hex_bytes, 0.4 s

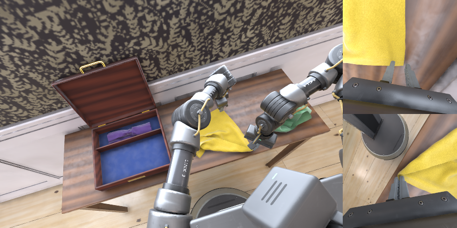R 249 848 283, -8 99 -13, -86 0 51, 2. L 129 855 510, 15 99 0, -28 4 96, 28. Base. Camera 883, -13 86 49, 99 15 0

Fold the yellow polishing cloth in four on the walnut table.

800800800800800800FFF81B8118A38058047FBBFE800800800
